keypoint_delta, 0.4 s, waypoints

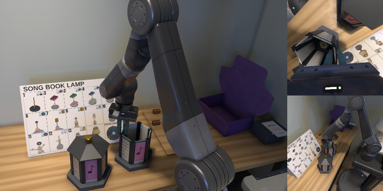R -29 700 863, 0 100 0, -98 0 17, 16. Base. Camera 1633, 4 52 86, 100 -8 0

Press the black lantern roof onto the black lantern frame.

R504464502538500491459499505 B500500500
